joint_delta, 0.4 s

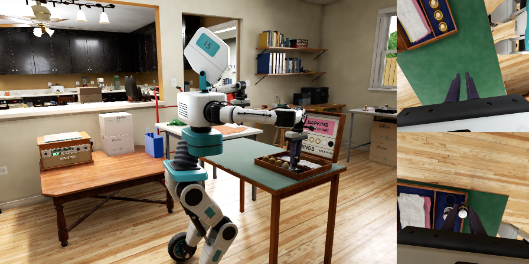R joints 90 55 -94 98 90 -86 -58, 473 -294 103, -1 0 -100, -98 -20 1, 31. L joints 100 46 -81 113 -77 102 -21, 398 183 238, 0 0 -100, -100 0 0, 16. Torso joints 282. Base. Camera -496 -1417 578, 34 92 -21, 94 -35 -2

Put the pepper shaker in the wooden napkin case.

R488445506401495505457497
